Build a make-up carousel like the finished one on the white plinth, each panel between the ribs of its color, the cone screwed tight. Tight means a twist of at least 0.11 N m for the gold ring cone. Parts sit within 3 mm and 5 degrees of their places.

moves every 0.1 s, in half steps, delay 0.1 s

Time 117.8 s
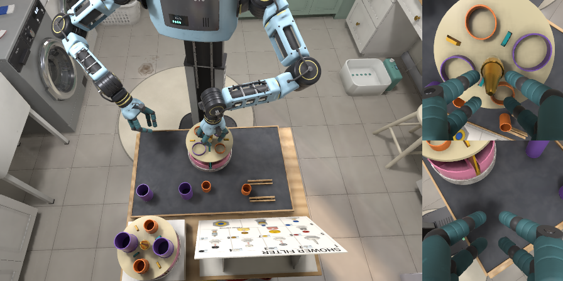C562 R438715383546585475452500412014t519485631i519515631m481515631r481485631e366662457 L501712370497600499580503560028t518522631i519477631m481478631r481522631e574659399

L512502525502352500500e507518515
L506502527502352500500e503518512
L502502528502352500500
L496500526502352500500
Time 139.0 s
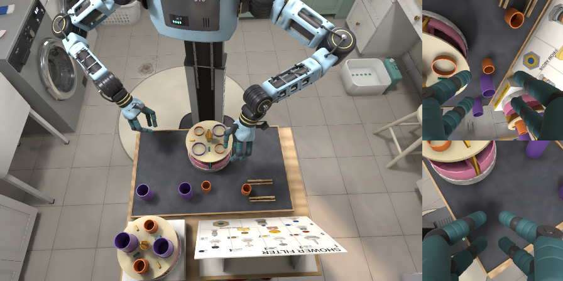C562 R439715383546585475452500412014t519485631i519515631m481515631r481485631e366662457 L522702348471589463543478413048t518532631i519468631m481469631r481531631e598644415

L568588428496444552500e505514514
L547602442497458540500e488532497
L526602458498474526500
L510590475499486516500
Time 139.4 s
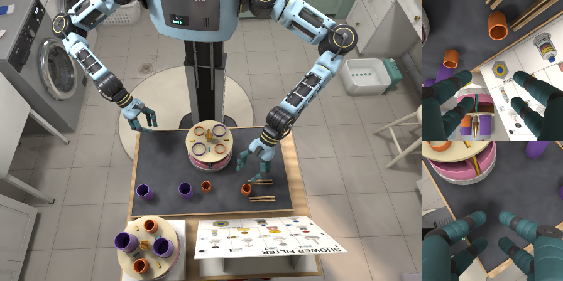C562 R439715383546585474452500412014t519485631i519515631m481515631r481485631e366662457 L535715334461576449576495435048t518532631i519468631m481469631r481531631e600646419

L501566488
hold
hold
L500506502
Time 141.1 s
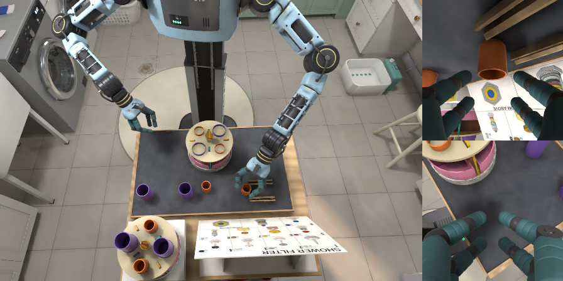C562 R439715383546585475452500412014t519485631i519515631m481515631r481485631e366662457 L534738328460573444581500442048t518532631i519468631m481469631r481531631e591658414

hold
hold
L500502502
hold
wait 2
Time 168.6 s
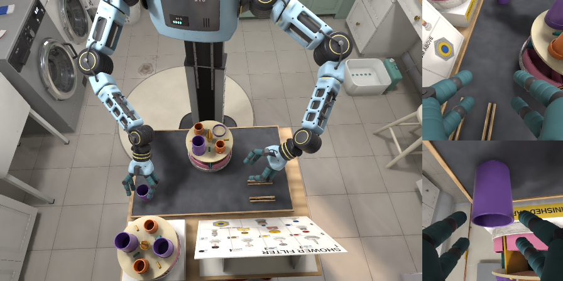C562 R435732322490573432599500486059t519462631i519538631m481537631r481462631e398667418 L538716338431571483477500597048t519532631i519468631m481469631r481531631e597649416

hold
hold
Rt500506500i500494500m500494500r500506500
R498500502500498500500t500512500i500488500m500488500r500512500
R498500502500496500500t500512500i500488500m500488500r500512500
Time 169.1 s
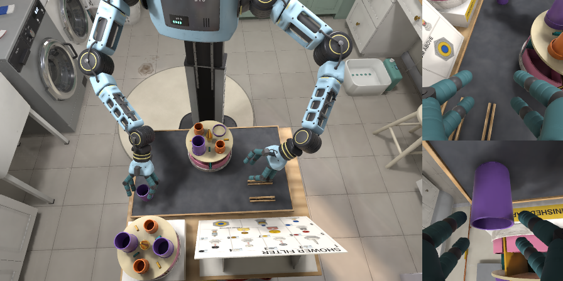C562 R435732322490573432599500486057t519463631i519537631m481537631r481463631e398667418 L538716339431571483477500597048t519532631i519468631m481469631r481531631e597649416

Rt500512500i500488500m500488500r500512500
R500502502500496500500t500502499i500495499m500497499r500503499
R500498502500496500500t500507497i500485496m500492497r500508497
R500478502t500512496i500477493m500486495r500515495
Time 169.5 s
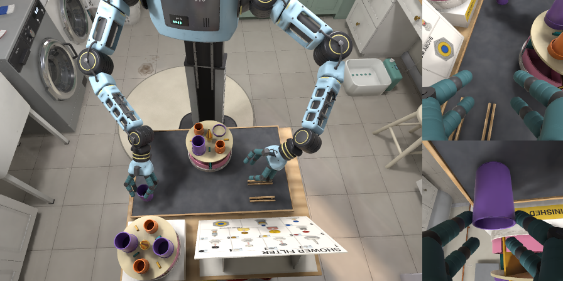C562 R435732322492573432599500488044t519472632i519532632m481524631r481476631e398667418 L538716339431571483477500597048t519532631i519468631m481469631r481531631e597649416

R500452502t500514496i500477493m500485495r500515495
R502422504t500517496i500475493m500487496r500513496
R503400508500498500500m500493498r500507498e462456495
R515386517500496500500m500497499r500503499e462450493
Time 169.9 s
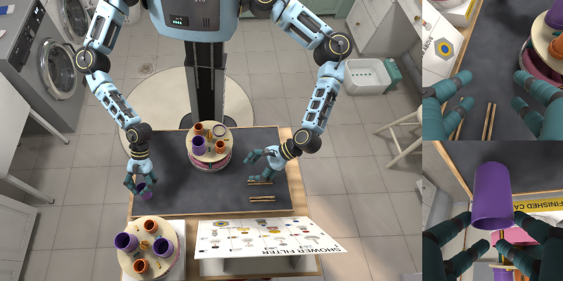C562 R436726322492573432599500489042t519471631i519530631m481510626r481490626e395664418 L538716338431571484477500597048t519532631i519468631m481469631r481531631e597649416

R528384526502492500500
R545392540502488500500
R560404553504482500500
R577420567504478500500
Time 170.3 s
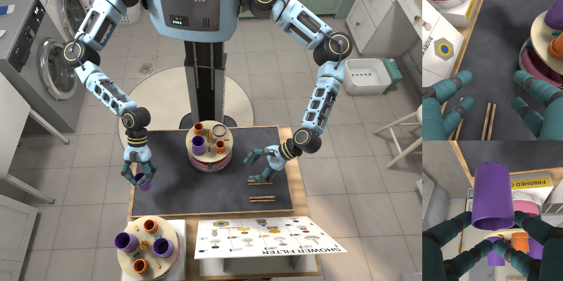C562 R440706325495573432600500493042t519472631i519530631m481507625r481492625e389657417 L538716339431571483477500597048t519532631i519468631m481469631r481531631e597649416

R588434576504476500500
R596446580504474500500
R599452583504474500500
R599454585504472498500
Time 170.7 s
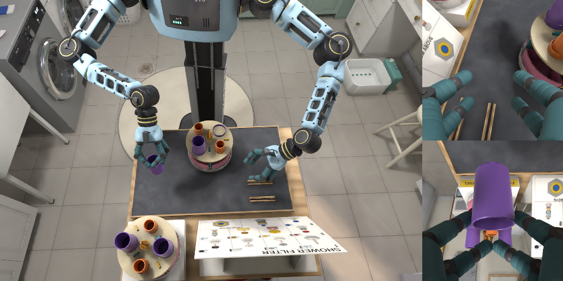C562 R454694337504575434600501506042t519472631i519530631m481507625r481492625e388654416 L538716339431571484477500597048t519532631i519468631m481469631r481531631e597649416

R599454585502472498500e526482476
R599456587502472498500
R599456587500472500500
R599456587500472500500
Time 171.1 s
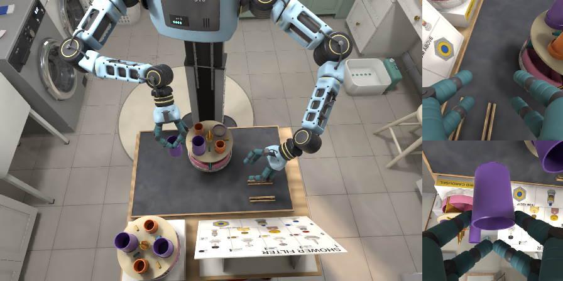C562 R471686351514576436598500522042t519472631i519530631m481507625r481492625e392652413 L538716338431571483477500597048t519532631i519468631m481469631r481531631e597649416

R601456585500472498500
R599456585498472498500
R599462585498472498500
R597478585496472498500
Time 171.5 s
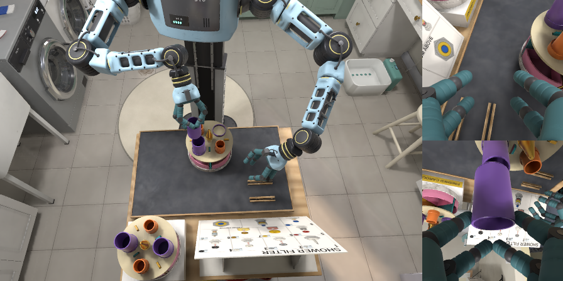C562 R489678365525575439593500537042t519472631i519530631m481507625r481492625e400650408 L538716339431571483477500597048t519532631i519468631m481469631r481531631e597649416

R591502582496474498500
R574540569496478498500
R556574551498484498500
R532600531498490498500
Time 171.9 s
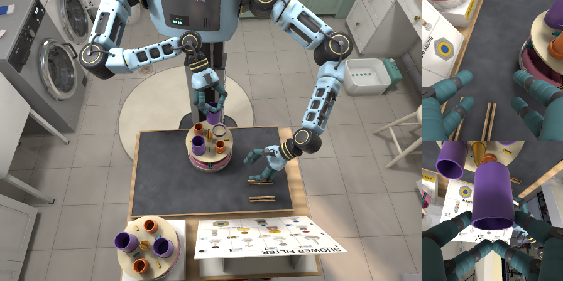C562 R505677379534574442586500551042t519472631i519530631m481507625r481492625e411651405 L538716339431571483477500597048t519532631i519468631m481469631r481531631e597649416

R515606517
R503598508
R499580506
R498550504
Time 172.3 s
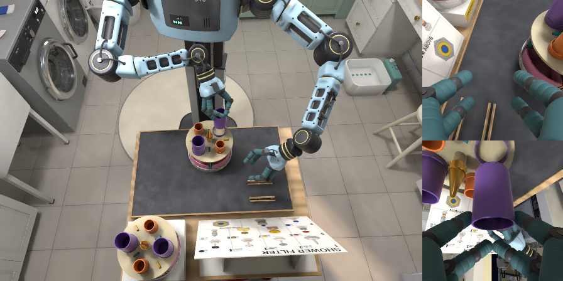C562 R510694382537573443584500555042t519472631i519530631m481507625r481492625e413659408 L538716338431571483477500597048t519532631i519468631m481469631r481531631e597649416

hold
hold
hold
hold
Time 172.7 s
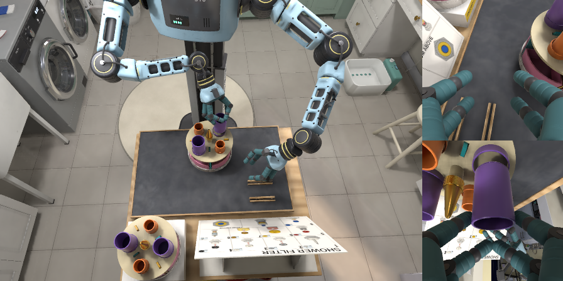C562 R510700382537573443584500555042t519472631i519530631m481507625r481492625e413661409 L538716339431571483477500597048t519532631i519468631m481469631r481531631e597649416

R496504502
R496508502502500500500
R494514501
R494516501502500498500
R494516501
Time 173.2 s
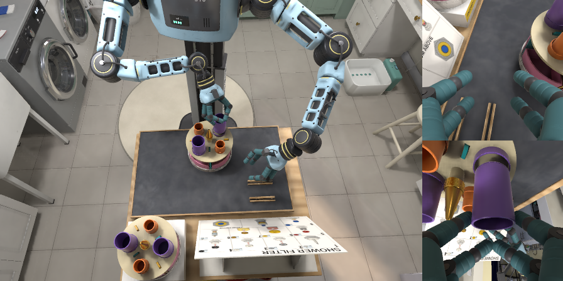C562 R509701382537573443584500555042t519472631i519530631m481507625r481492625e412662409 L538716339431571483477500597048t519532631i519468631m481469631r481531631e597649416

R496514502
R498514504
R498514504
R498514504
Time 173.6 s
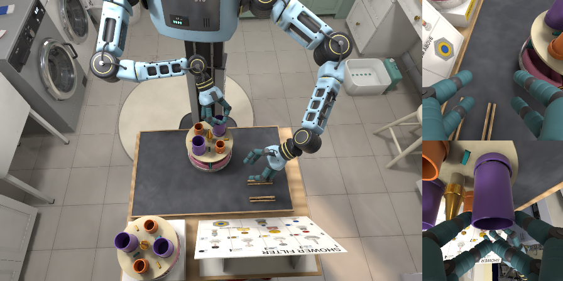C562 R509703382538574444584499555042t519472631i519530631m481507625r481492625e412663410 L538716339431571483477500597048t519532631i519468631m481469631r481531631e597649416

R498516504
R498514504
hold
hold
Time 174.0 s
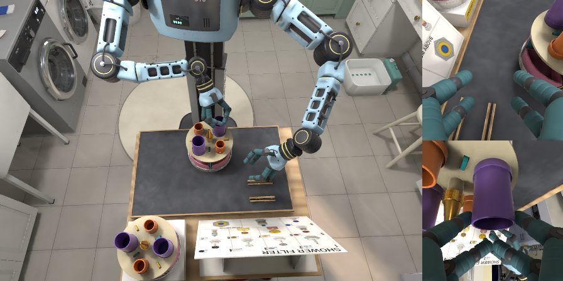C562 R509705382538573444584499555042t519472631i519530631m481507625r481492625e412664410 L538716339431571483477500597048t519532631i519468631m481469631r481531631e597649416

hold
Rt500509499i500486497
Rt500501500i500499500
Rt500498500i500502500m500502500r500498500
Rt500496500i500504500m500504501r500496501
Rt500491500i500508500m500516503r500484503
Rt500489500i500511500m500524505r500476505
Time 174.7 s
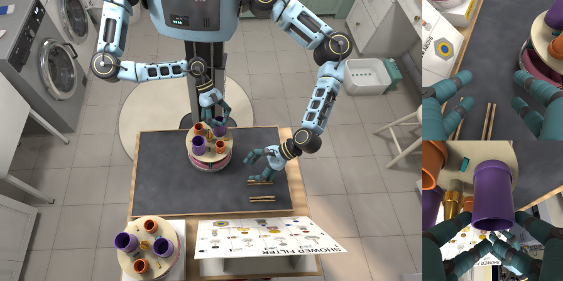C562 R509706382538574444584499555047t519469631i519533631m481509625r481491626e411664411 L538716339431571483477500597048t519532631i519468631m481469631r481531631e597649416

Rt500495500i500506500m500523504r500477504
Ri500500499m500516502r500484502
Rm500509501r500491501
Rt500501500i500498500m500505501
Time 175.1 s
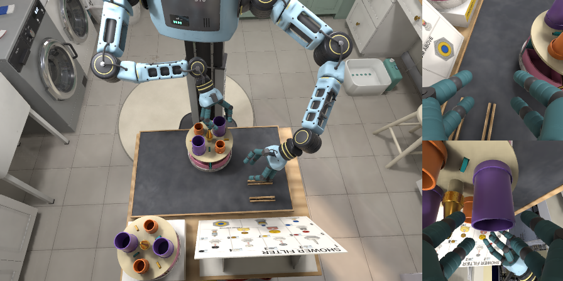C562 R509706382538573444584499555063t519461631i519540631m481532630r481467630e411664411 L538716339431571483477500597048t519532631i519468631m481469631r481531631e597649416

Rr500497500
Rr500498500
R496492504m500501500
R493470509e495478490
R485442515504504496500
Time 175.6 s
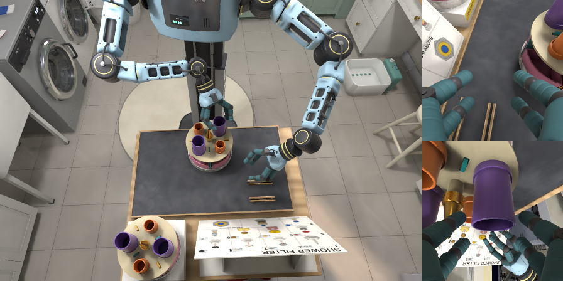C562 R509706382538573444584499555060t519462631i519538631m481537631r481462631e411664410 L538716339431571483477500597048t519532631i519468631m481469631r481531631e597649416

R472416520509512491500
R454410518518524479500
R434424516529542466500
R419452511540556457500
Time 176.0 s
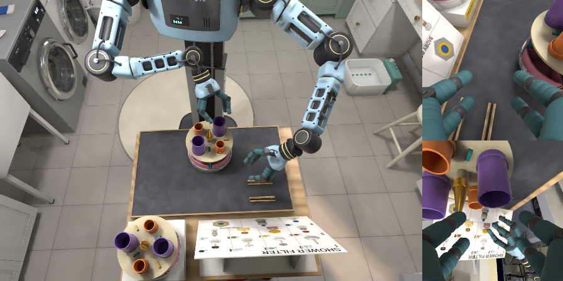C562 R505693385538574445586492550060t519462631i519538631m481538631r481462631e408660410 L538716338431571483477500597048t519532631i519468631m481469631r481531631e597649416

R411486504546564452500
R412512501548568452500
R414528497548570452500
R416534497548572454500
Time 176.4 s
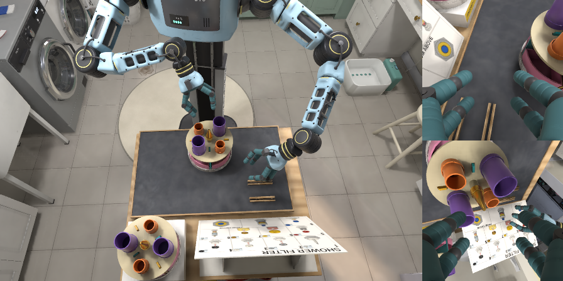C562 R491688386540577451591460512060t519462631i519538631m481538631r481462631e395665418 L538716339431571483477500597048t519532631i519468631m481469631r481531631e597649416

R416536497550572456500
R416536497550572458500
R416534497550572458500e442500569
R416534497550572460500
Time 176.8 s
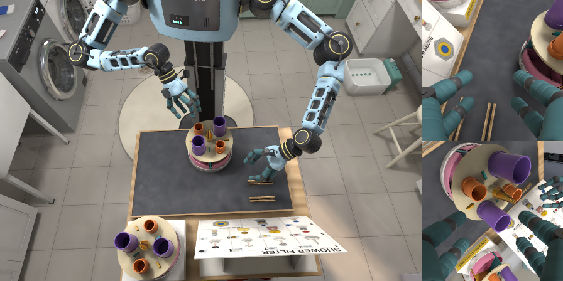C562 R477694385542580457572442462060t519462631i519538631m481538631r481462631e383670432 L538716339431571483477500597048t519532631i519468631m481469631r481531631e597649416

R416534497552572460500
R416536495551574462500
R416536495551574464500
R416536495551574466500
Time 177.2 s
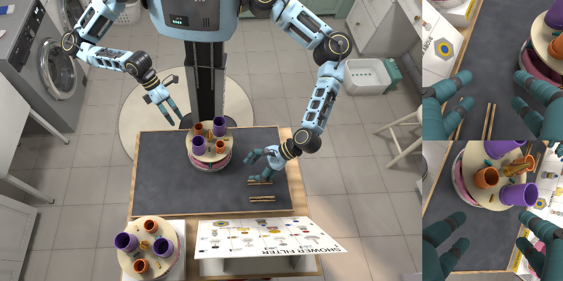C562 R463699384544582463532447421060t519462631i519538631m481538631r481462631e374668444 L538716339431571483477500597048t519532631i519468631m481469631r481531631e597649416

R416536497553574468500
R418540497553574470500
R420546497551572472500
R430552496544562476500
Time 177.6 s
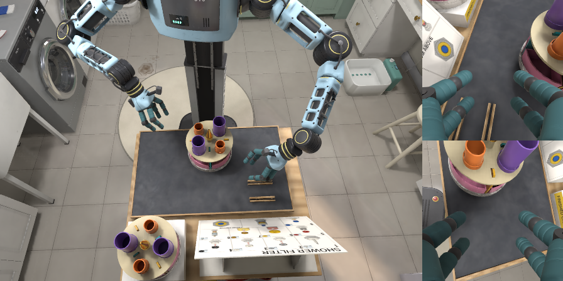C562 R449705383545584470485474405060t519462631i519538631m481538631r481462631e369665453 L538715339431571483477500597048t519532631i519468631m481469631r481531631e597649416

R448556498534548483500
R468548499521530490500
R484532503
hold
